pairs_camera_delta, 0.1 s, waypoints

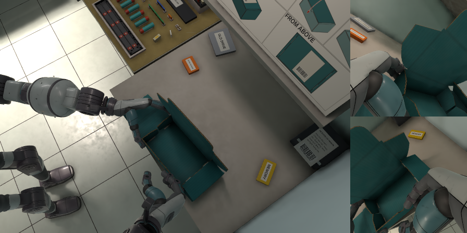R -52 176 784, -35 -48 80, 85 19 49, 39, tips 21 30 153, 30 81 155, 6 98 155. L -57 47 932, 63 77 7, -76 63 -16, 119, tips 22 15 150, 30 -133 150, 6 -133 153. Base. Camera 934, -6 -33 -94

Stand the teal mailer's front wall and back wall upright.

R: position x=+4 y=+5 z=-1 rotation rx=+1.2 ry=-1.6 rz=+7.5 grip=-10 thumb thumb_x=+0 thumb_y=+6 thumb_z=+0 index index_x=+0 index_y=-4 index_z=+0 middle middle_x=+0 middle_y=-8 middle_z=+0 | L: position x=-10 y=-8 z=+5 rotation rx=-0.3 ry=-1.2 rz=-2.6 grip=-6 thumb thumb_x=-2 thumb_y=-27 thumb_z=+4 index index_x=-1 index_y=+14 index_z=+4 middle middle_x=+0 middle_y=+18 middle_z=+2 | base forward=+0 left=+0 turn_left=+0.0
